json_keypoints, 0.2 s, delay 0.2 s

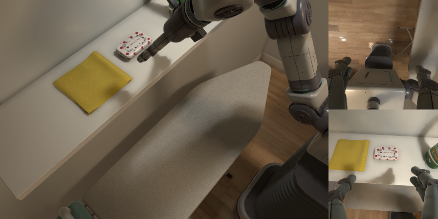R 400 -615 1519, 3 -62 -79, -99 -10 4, 114, tips 0 -66 145, 12 65 146, -12 65 146. L 338 -40 1414, 0 0 -100, 0 -100 0, 126, tips 0 75 145, 12 -74 147, -12 -74 147. Camera 725 -286 1949, -37 -38 -85, -67 74 -3
{"right": {"points": [396.6, -541.2, 1613.0, 466.4, -608.6, 1515.7, 333.4, -621.8, 1521.4], "thumb": [0.0, -65.9, 145.3], "index": [11.5, 65.1, 146.4], "middle": [-11.5, 64.8, 146.3]}, "left": {"points": [338.4, -40.0, 1533.8, 338.2, -112.6, 1413.6, 338.2, 33.5, 1414.1], "thumb": [0.0, 75.1, 145.4], "index": [11.5, -74.1, 146.5], "middle": [-11.5, -74.1, 146.5]}}

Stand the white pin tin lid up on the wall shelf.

{"right": {"points": [396.2, -539.3, 1614.6, 465.7, -606.6, 1517.1, 333.0, -619.7, 1523.0], "thumb": [0.0, -66.1, 145.2], "index": [11.5, 65.2, 146.3], "middle": [-11.5, 64.9, 146.2]}, "left": {"points": [338.0, -40.9, 1533.8, 337.8, -113.5, 1413.5, 337.8, 32.6, 1414.1]}}
